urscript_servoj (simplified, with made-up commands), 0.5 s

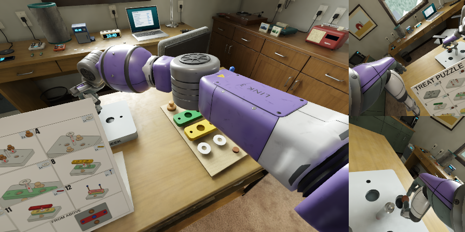R joints 114 5 -90 48 76 -48 15, 699 50 55, 0 0 -100, 85 53 0, 8, tips 18 30 107, 18 62 108, 6 44 64, -10 42 57. L joints 143 82 -70 105 89 -95 23, 453 398 348, 0 0 -100, -100 0 0, 96, tips 15 12 123, 21 -106 124, 4 -106 125, -13 -107 122. Torso joints 361. Base. Head -27 45. Camera 178 -37 442, 62 -32 -71, -46 -89 0
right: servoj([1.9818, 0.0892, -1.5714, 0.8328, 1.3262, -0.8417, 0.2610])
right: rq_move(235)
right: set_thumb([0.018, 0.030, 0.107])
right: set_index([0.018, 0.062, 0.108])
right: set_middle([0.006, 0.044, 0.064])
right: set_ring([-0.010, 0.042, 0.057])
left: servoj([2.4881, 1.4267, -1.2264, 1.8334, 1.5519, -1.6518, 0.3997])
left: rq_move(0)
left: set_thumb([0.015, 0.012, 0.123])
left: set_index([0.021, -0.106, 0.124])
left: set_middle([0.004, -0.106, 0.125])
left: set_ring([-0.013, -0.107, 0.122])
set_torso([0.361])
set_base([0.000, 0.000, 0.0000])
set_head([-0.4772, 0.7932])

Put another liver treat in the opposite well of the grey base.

right: servoj([1.9732, 0.0875, -1.5729, 0.8277, 1.3189, -0.8305, 0.2603])
right: rq_move(255)
right: set_thumb([0.018, 0.033, 0.105])
right: set_index([0.018, 0.056, 0.105])
right: set_ring([-0.010, 0.042, 0.058])
set_base([0.000, 0.000, 0.0001])
